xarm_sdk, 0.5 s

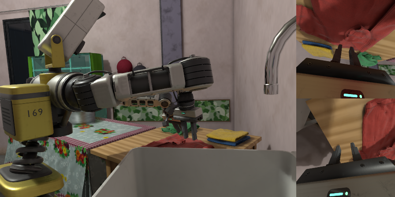R 462 -259 122, 15 0 -99, -2 100 0, 31. L 633 -74 79, 55 2 -83, -2 100 0, 23. Base. Camera -309 -838 400, 68 72 -12, 72 -69 -5
right.set_servo_cartesian([462.3, -258.8, 121.8, -179.8, 8.6, -179.0])
right.set_gripper_position(243)
left.set_servo_cartesian([633.5, -74.5, 78.6, 179.8, 33.5, -178.8])
left.set_gripper_position(179)
base.move(0.0, 0.0, 0.0)

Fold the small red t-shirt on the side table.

right.set_servo_cartesian([524.5, -261.1, 118.9, -180.0, 11.5, -178.9])
right.set_gripper_position(266)
left.set_servo_cartesian([577.1, -65.4, 108.7, 179.6, 25.7, -178.9])
left.set_gripper_position(210)
base.move(0.3, 0.0, 0.0)
